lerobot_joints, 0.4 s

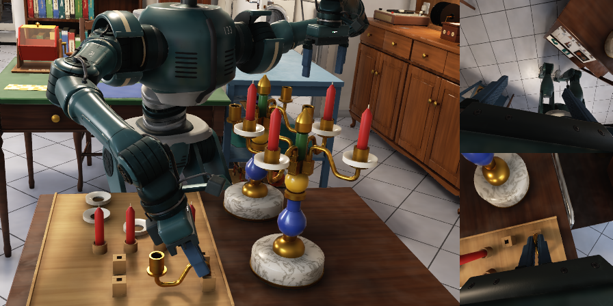R joints 89 39 -103 44 -56 69 -69, 636 -323 53, 18 41 -89, 91 -41 -1, 8. L joints 136 77 -99 135 -56 107 -117, 259 282 253, 0 0 -100, 0 -100 0, 110. Torso joints 321. Base. Camera 1258 -733 543, -75 55 -36, 57 82 7
{"right_j1.pos": 88.9, "right_j2.pos": 39.3, "right_j3.pos": -102.6, "right_j4.pos": 44.1, "right_j5.pos": -55.7, "right_j6.pos": 69.1, "right_j7.pos": -68.5, "right_grip.pos": 7, "left_j1.pos": 136.3, "left_j2.pos": 76.5, "left_j3.pos": -98.7, "left_j4.pos": 134.7, "left_j5.pos": -55.9, "left_j6.pos": 107.5, "left_j7.pos": -117.2, "left_grip.pos": 100, "t1.pos": 320.6, "forward.pos": 0.0, "left.pos": 0.0, "turn_left.pos": 0.0}

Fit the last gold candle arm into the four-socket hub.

{"right_j1.pos": 90.6, "right_j2.pos": 40.0, "right_j3.pos": -102.6, "right_j4.pos": 45.5, "right_j5.pos": -56.2, "right_j6.pos": 70.0, "right_j7.pos": -67.1, "right_grip.pos": 0, "left_j1.pos": 136.3, "left_j2.pos": 76.6, "left_j3.pos": -98.7, "left_j4.pos": 134.7, "left_j5.pos": -55.9, "left_j6.pos": 107.5, "left_j7.pos": -117.2, "left_grip.pos": 100, "t1.pos": 320.6, "forward.pos": -0.1, "left.pos": 0.0, "turn_left.pos": 0.0}
